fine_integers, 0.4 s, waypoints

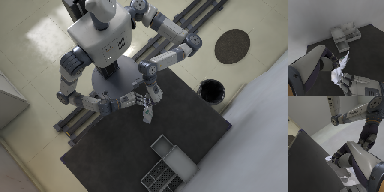R 394 -69 832, 48 52 -70, 8 77 63, 0, tips 15 39 125, 21 51 126, 4 48 126, -13 47 122, -28 49 110. L 461 -75 949, -2 -41 -91, -100 -4 4, 0, tips 14 -40 125, 16 -53 126, 6 -45 63, -10 -43 56, -22 -42 51. Base. Camera 620 -260 2080, -18 17 -97, 69 72 0
39387,-6929,83248,3378,25264,8741,0,1455,3905,12516,2119,5060,12572,423,4833,12595,-1261,4672,12200,-2786,4894,10960,46102,-7476,94850,20278,-19250,3941,0,1400,-4003,12547,1629,-5311,12606,625,-4521,6255,-1017,-4279,5565,-2182,-4161,5109,0,0,0

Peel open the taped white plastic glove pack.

38778,-8482,80851,4355,25686,8774,0,1673,5989,11663,1970,3823,12095,486,4199,12241,-1259,4658,12198,-2765,4959,10955,46086,-7480,94886,20279,-19254,3944,3,1658,-6169,11747,2057,-3148,11664,626,-4499,6314,-1037,-4305,5523,-2112,-4083,5186,12,-8,5
